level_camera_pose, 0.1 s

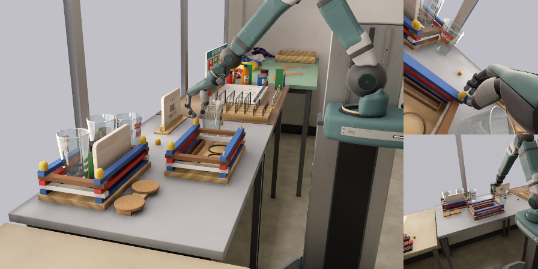R -13 388 1371, -1 100 0, -94 -1 34, 10, tips 15 35 124, 24 59 125, 6 59 125. Base. Camera 1312, 0 32 95, 100 -1 0
R497597593499600500406499534010t500500500i500500500m500500500 B500500500

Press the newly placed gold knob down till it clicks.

R497597593499600500406499534009t501503499i499498499m500498499
